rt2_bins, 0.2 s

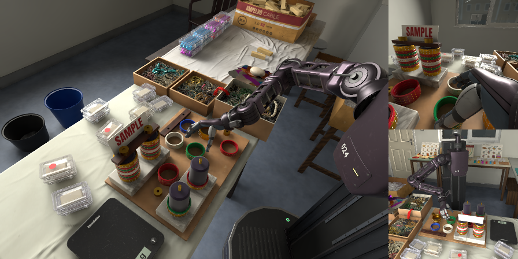R 475 -185 79, 40 51 -77, 84 -54 8, 78, tips 13 -6 104, 18 84 105, 3 84 105, -11 85 102, -23 83 88. Base. Camera 497 326 693, -1 -68 -73, -99 -7 8

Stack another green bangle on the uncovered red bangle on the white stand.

0 128 127 126 129 128 126 8 128 128 128 128 128 128 128 128 128 128 128 128 128 128 128 128 128 128
